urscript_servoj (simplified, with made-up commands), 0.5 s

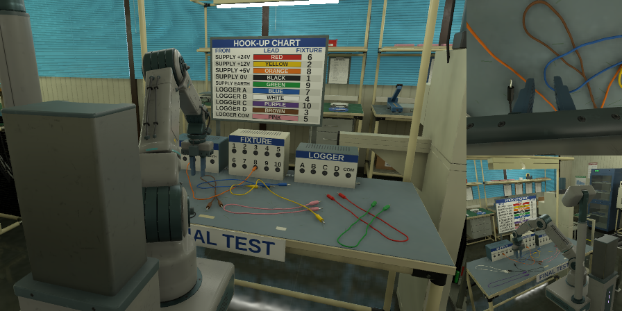R joints -24 39 -15 86 11 56 7, 621 140 51, 1 0 -100, -3 -100 0, 28. Torso joints 414. Base. Camera -499 -311 466, 93 26 -28, 27 -96 0
servoj([-0.4135, 0.6814, -0.2564, 1.4974, 0.1940, 0.9812, 0.1301])
rq_move(191)
set_torso([0.414])
set_base([0.000, 0.000, 0.0000])

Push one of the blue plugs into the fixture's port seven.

servoj([-0.3972, 0.5858, -0.4109, 1.6269, 0.1901, 0.8194, 0.3704])
set_base([0.000, 0.000, 0.0002])
